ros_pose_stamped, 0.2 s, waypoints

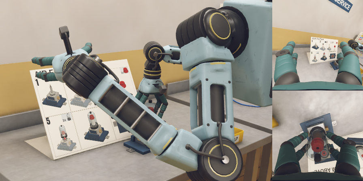R 494 4 119, 0 0 -100, 21 98 0, 45, tips 19 -31 131, 19 30 131, -19 30 131, -19 -30 131. L 334 430 376, 94 -32 -7, -30 -92 27, 112, tips 19 66 131, 19 -66 131, -19 -66 131, -19 66 131. Base. Camera -535 913 585, 75 -61 -27, -62 -78 6
right_pose: {position: {x: 0.4944, y: 0.0044, z: 0.1188}, orientation: {x: -0.106, y: -0.994, z: 0.000, w: 0.001}}
right_gripper: {position: 0.0446}
right_thumb: {thumb_x: 0.0187, thumb_y: -0.0309, thumb_z: 0.1313}
right_index: {index_x: 0.0186, index_y: 0.0300, index_z: 0.1306}
right_middle: {middle_x: -0.0186, middle_y: 0.0299, middle_z: 0.1306}
right_ring: {ring_x: -0.0186, ring_y: -0.0298, ring_z: 0.1306}
left_pose: {position: {x: 0.3345, y: 0.4296, z: 0.3757}, orientation: {x: 0.731, y: -0.023, z: 0.651, w: 0.202}}
left_gripper: {position: 0.1117}
left_thumb: {thumb_x: 0.0186, thumb_y: 0.0661, thumb_z: 0.1310}
left_index: {index_x: 0.0186, index_y: -0.0661, index_z: 0.1310}
left_middle: {middle_x: -0.0186, middle_y: -0.0661, middle_z: 0.1310}
left_ring: {ring_x: -0.0186, ring_y: 0.0662, ring_z: 0.1310}
base: {forward: 0.0000, left: 0.0000, turn_left: 0.000}

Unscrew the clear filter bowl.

right_pose: {position: {x: 0.4942, y: 0.0051, z: 0.1186}, orientation: {x: -0.100, y: -0.995, z: 0.000, w: 0.002}}
right_gripper: {position: 0.0182}
right_thumb: {thumb_x: 0.0187, thumb_y: -0.0191, thumb_z: 0.1293}
right_index: {index_x: 0.0186, index_y: 0.0163, index_z: 0.1285}
right_middle: {middle_x: -0.0186, middle_y: 0.0162, middle_z: 0.1285}
right_ring: {ring_x: -0.0186, ring_y: -0.0162, ring_z: 0.1285}
left_pose: {position: {x: 0.3336, y: 0.4296, z: 0.3759}, orientation: {x: 0.731, y: -0.023, z: 0.652, w: 0.201}}
base: {forward: 0.0003, left: -0.0004, turn_left: 0.000}
